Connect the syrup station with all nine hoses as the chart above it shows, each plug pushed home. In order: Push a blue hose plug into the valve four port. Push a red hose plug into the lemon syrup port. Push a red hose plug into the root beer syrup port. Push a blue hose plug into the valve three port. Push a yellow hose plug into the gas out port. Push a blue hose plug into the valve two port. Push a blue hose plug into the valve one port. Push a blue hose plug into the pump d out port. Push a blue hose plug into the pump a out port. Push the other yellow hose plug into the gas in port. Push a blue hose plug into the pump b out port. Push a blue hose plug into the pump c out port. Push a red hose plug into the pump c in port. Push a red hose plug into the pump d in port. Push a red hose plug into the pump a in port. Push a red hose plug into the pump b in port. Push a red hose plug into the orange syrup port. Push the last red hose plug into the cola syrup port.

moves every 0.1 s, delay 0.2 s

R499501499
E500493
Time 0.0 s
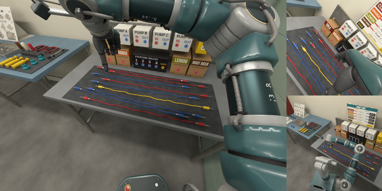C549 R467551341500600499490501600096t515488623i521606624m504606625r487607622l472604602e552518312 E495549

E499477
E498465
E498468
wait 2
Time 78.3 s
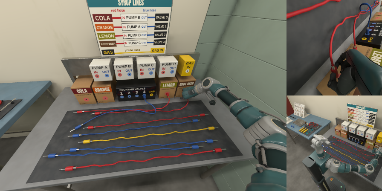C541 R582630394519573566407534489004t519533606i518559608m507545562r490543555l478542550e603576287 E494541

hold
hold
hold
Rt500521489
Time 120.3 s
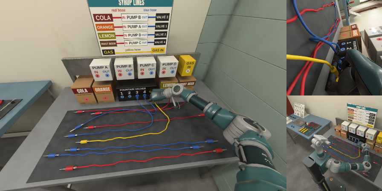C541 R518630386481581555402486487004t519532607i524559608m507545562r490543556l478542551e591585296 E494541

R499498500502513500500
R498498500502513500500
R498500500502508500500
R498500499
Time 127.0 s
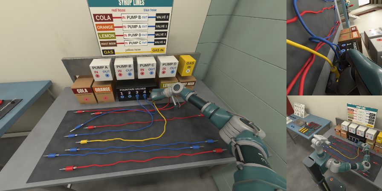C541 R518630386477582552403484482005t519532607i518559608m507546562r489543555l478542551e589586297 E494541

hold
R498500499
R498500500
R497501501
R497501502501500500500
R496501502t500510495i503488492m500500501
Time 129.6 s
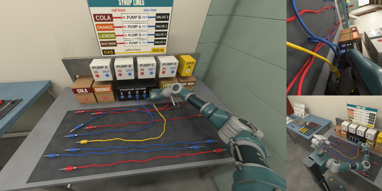C541 R516630387477582553403484482005t518532606i518559608m507546562r489543555l478542551e588587297 E494541

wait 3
R502499499499502500500
R504498499498503500500
R506498499497504500500
R505498499497504500500
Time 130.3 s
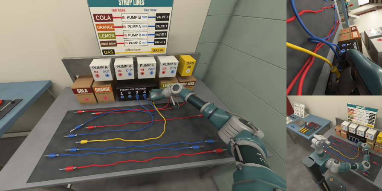C541 R517630386478583552403484485005t518532606i518559608m507546562r489543555l478542551e589586297 E494541

R503498499
R501499499
hold
hold
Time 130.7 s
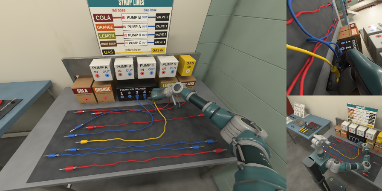C541 R519629386479584551402483488005t518532606i518559608m507546562r489543555l478542551e590585296 E494541

hold
R499500500500501499500
R498501501
R497501502
R497501502
R498500503
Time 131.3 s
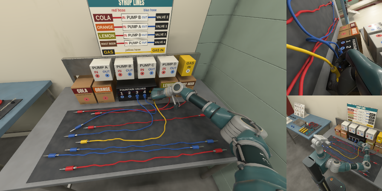C541 R518630387480584550402484489005t518532606i518559608m507546562r489543555l478542551e589585297 E494541

R498501503
R498501503
R498500503
R499499504t502511495i503485491m500500501
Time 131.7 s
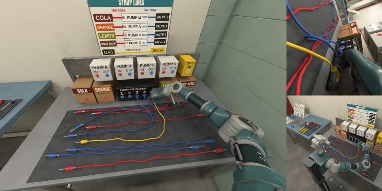C541 R518630388480584550402484489005t518532606i518559608m507546562r489543555l478542551e587586298 E494541

R500500504t502512494i503485490
R500500504t501509496i502487492
R499500504t502511495i503485491
R500500499t502514493i504483489
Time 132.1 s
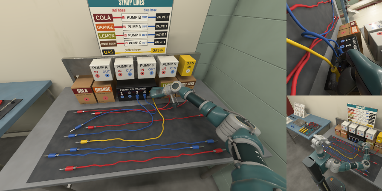C541 R518630390480584550402484489005t518532606i519559608m507546563r489543555l478542551e586586299 E494541

Rt502515493i504482488
hold
hold
hold
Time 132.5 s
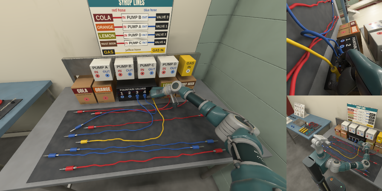C541 R518630390480584551402484489005t518532606i518559608m507546563r489543555l478542551e586586299 E494541

hold
Rt502518491i504480486
R499500499t503520489i505479484
R498501500t503522488i505477482
R498501501
R499500503
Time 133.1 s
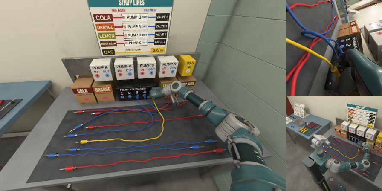C541 R517630390480584551402484489005t518533606i518559608m507546563r489543555l478542551e586586299 E494541

R499500504
R499500505
hold
hold
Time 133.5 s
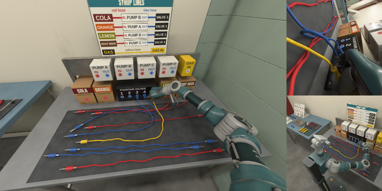C541 R517630392480584550402484488005t519533606i519559608m507546563r489543555l478542551e584586300 E494541

hold
hold
R500499500505502500500
R500500499510502501500
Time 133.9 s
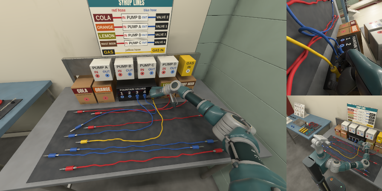C541 R517630392480584551402484489005t519533606i519559608m507546563r489543555l478542551e584586300 E494541

R500500499512502501500
R500499499511502501500
R500498499508502501500
R500499499
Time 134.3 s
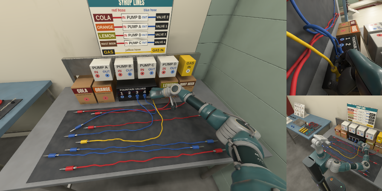C541 R517630392481576563402485489005t518533606i519559608m507546563r489543555l478542551e588589296 E494541

hold
hold
R499499500
R499500501
R499500503
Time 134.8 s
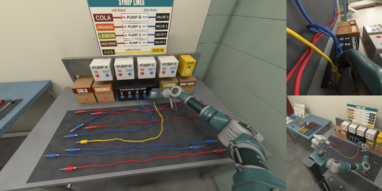C541 R517630392481574565402485489005t518532606i519559608m507546563r489543555l478542551e588590295 E494541

R499499506
R499498508502501500500
R499498511505501501500
R499499513507502501500
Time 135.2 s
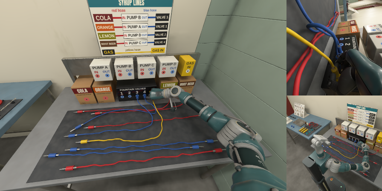C541 R517630394481573565402485489005t519532606i519559608m507546563r489543555l478542551e587590296 E494541

R499498513507502501500t500522487i504478485
R499497515508502501500
R499496515508502501500t500520490
Rt499519490i503483490
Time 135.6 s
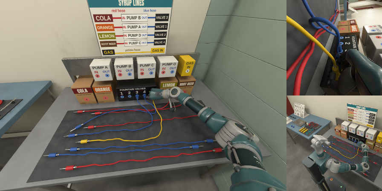C541 R516632396481567571402485488000t522537603i520553604m507546562r489543555l478542551e586593295 E494541

Rt498518489i502486493
Rt498519488i503485492
Rt498519487i503483490
R501492507t498519486i504482488m500499502
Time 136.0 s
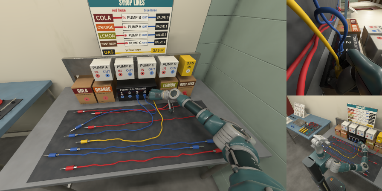C541 R516632397481564574402485488000t523540604i520550604m506546560r489543555l478542551e585594295 E494541

R499494508
R498495508t498520485i504482486
R498495510t498521485i504482486
R498495512
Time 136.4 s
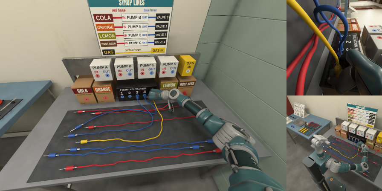C541 R515632398481564575402485489000t524541605i520549605m506546560r489543555l478542550e585595295 E494541

R499495512t498521485
hold
hold
R500496508t497521484
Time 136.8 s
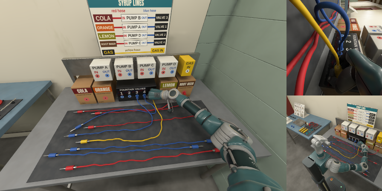C541 R515632399481563576402485488000t524542605i520549606m506546561r489543555l478542550e584596296 E494541

R500496504
R500497501
R499497499e503493502
R499497499e503493502
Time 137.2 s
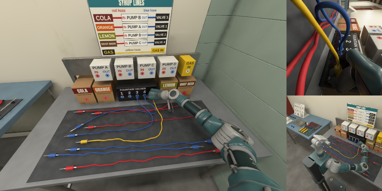C541 R515632398481562576402484489000t524542605i520549606m506545561r489543555l478542550e585595295 E494541

R499497499499500500500t497520485i504483486r500500501
Rt497519486i504483487
Rm500499502
R499500499500500500500
Rt497518487i504484488
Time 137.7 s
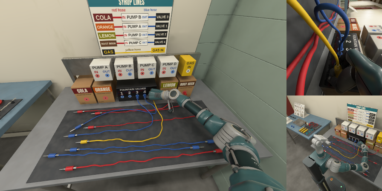C541 R515631398481563575402484489000t524542606i520549607m506545561r490543556l478542551e585594295 E494541

Rt497517488m500500503l501499501
Ri504485489r500499501
R499500499
hold
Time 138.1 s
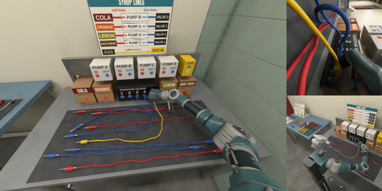C541 R515632398481563575402484489000t524542606i520549607m506545562r490543557l479541551e585594295 E494541

Rt497516488i503486489
Ri503487489
Rt497515488
Rt497515487i503487488
Rt498516485i504486487
Rt499518483i504485485
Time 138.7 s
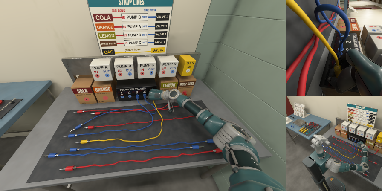C541 R515632398481563575402484489000t524542606i520550607m506545562r490542557l479541552e585594295 E494541

Rm501500502r500501499l500501500
Rt499515485i503488487
Rt498502494i500501496m501498504r500500502l500500502
Rt495486501i497518502m500497508r500498507l500499503
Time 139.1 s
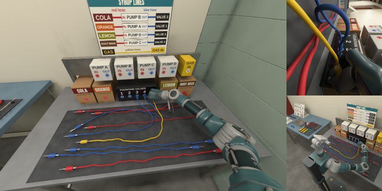C541 R515632398481563575402484489000t525542604i520550605m506546561r490543557l478542551e585594295 E494541

Rt495480501i496525504m500498513r500497508l500498505
Rt495478502i496526504m500500513
Rt493486501i497517502m500501509r500499503l500499503
Rt497497501i499509500m500501506r500500502l500500503
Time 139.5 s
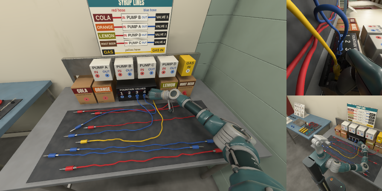C541 R516631398481563575402484489018t520524605i517570608m506543571r490540564l478540556e585594295 E494541

Rt498503500i499505500m500501505l501500504
Rt500505500i500502500l501500504
Ri500501501l501499504
Rt500502500i500499501m499500502
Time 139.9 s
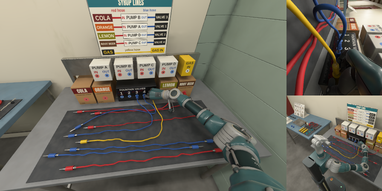C541 R516630398481563576402483489022t517522606i516573607m506544576r490540567l479539560e585594295 E494541

Ri500499501
Rt500501500i500499500
Rt500501500i500499500
Rm500500499l499501500
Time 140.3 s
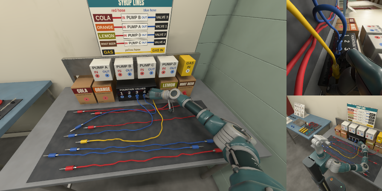C541 R516630398480562576402483489018t517524606i517570607m506544577r490540567l480538562e585595295 E494541

hold
R497504497i500500501m501499498
R498501493497500498500i500500501m501500498l500500499
R499499489496500498500m500500498l500500499
R500498487497499498500
R501499486497499499500i500501500l500500499
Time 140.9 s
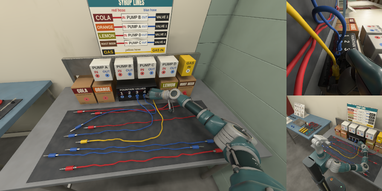C541 R516630396481564574402483489016t517524606i517568608m506543575r490540567l478539561e587593294 E494541

R501499486497500499500
R502498487497500499500
R502497488497500499500
R501498490497500500500
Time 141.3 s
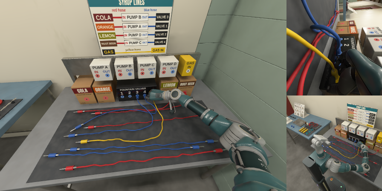C541 R516630391482568571402484490017t517524606i517569608m506544574r490540566l478539560e592591292 E494541

R500500494
hold
hold
hold
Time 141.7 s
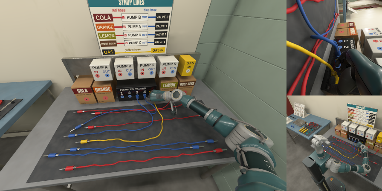C541 R517629388481570569402484490017t517524606i517569608m506544574r490540566l478539560e593590291 E494541

R500501498
R500503498501499499500
hold
hold
hold
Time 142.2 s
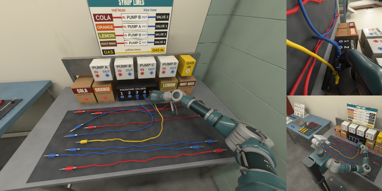C541 R517630388481570569402485489017t517524606i517569608m506544574r490540566l478539560e593590291 E494541

Rt500505500i500495500
hold
Ri501495500
Ri501494500
Rt501501500
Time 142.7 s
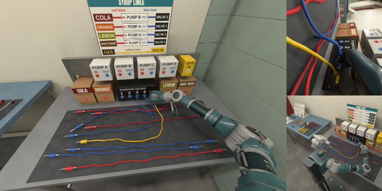C541 R517630388481570569402485489011t517528606i517565608m506543574r490540566l478539560e593590291 E494541

Rt500502500i500494500
Rt500503500i500494500
Rt500504500i501494500
Rt500504500i501494499
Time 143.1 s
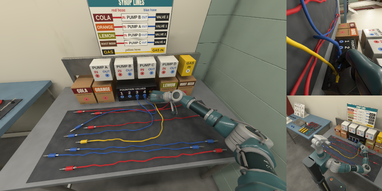C541 R517630388481570569402485489006t518530606i518559608m506543574r490540566l478539560e593590291 E494541

Rt500504500i501494499
Rt500502498i500496497r500500499
Rt502512493i503487492m500500498r500500497l501500498
Rt503521487i505480485m500500497
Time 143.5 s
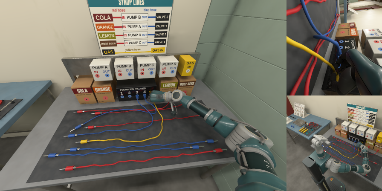C541 R517630388481570569402485489000t517534607i519554609m506543574r490540566l478539560e593590291 E494541

Rt503524485i505478483m500500497r500500497l501501497
Rt503522487i505480485m500500497r500500497
Rt503517491i504484489m500500497r500500497l501500497
Rt502513494i503487492m500500497r500500497l500500498
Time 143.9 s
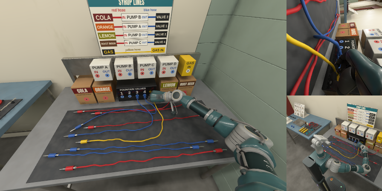C541 R517630388481570569402485489000t517536605i519552607m506543570r490540563l479540557e593590291 E494541

Rt501511495i502489494m500500497r500500497l500500498
Rm500500497l500500498
R499499500m500500497r500501497l500501498
R499499504
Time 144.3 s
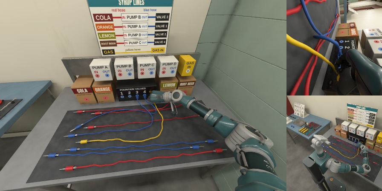C541 R517630387481570569402485489000t517535606i519552608m506543567r490540560l479540554e593590291 E494541

R499499507t502512494i502488492m500501498l500501498
R498499509t502514493i503486491m500501498r500501499l500501498
R498498511t502516491i503484489
R499498513t502519490i504483488m500501499r500501499
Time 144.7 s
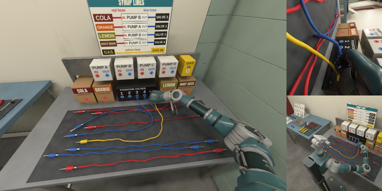C541 R517630389481570569402485489000t518535605i519552607m506544564r490541557l478541552e592591292 E494541

R500498515t502521489i504481487r499501499
R499498515t503522488i505479485
R499497512t503523487i505479484r500501499
hold
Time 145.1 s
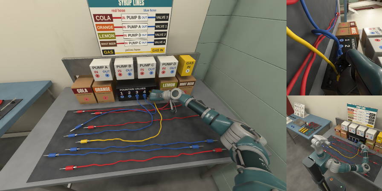C541 R517630392481570569402485489000t518536604i519552607m506545563r490542556l478541551e589591294 E494541

hold
R500497506
R500498502
R500498498e505495499
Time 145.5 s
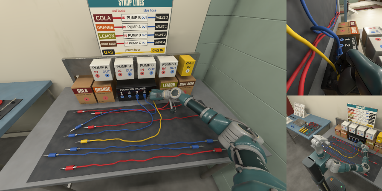C541 R516630392481570569402485489000t518536604i519552606m506545563r490543556l478542551e589591294 E494541

R500499495
hold
Rt503522487i505480485
Rt503522486i505479484
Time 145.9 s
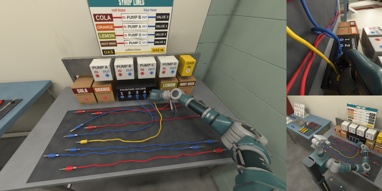C541 R517630391481570569402485489000t518536605i519552608m506545563r490543556l478542551e591590293 E494541

Rt503523485i505478482
Ri505479483
Rt502516492i503486489m500500502r500499502l500499501
Rt500501498i500503497m500499503r500498506l501498506
R499500497t500491501i498515500m500499510r500497507l501498505
Rt500490501i498517499m500499506r500499507
Rt500488503i498515501m500500503l500500502
